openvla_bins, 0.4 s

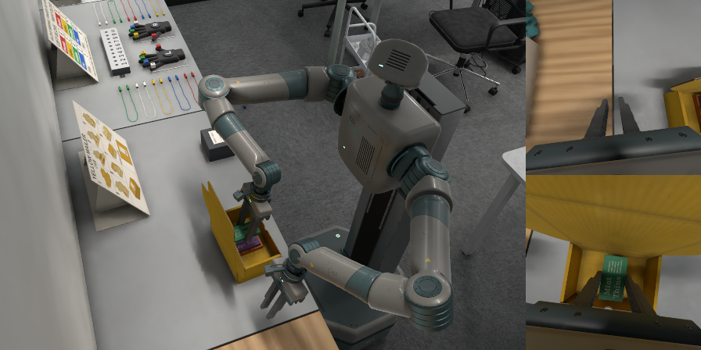R -61 183 1591, -28 71 64, -43 -69 58, 54. L 15 395 1399, -37 74 57, -48 -67 56, 24. Base. Camera 1427, 4 -66 -75

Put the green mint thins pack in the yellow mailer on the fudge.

126 147 150 128 128 128 103 128 128 128 128 128 128 48 128 128 128
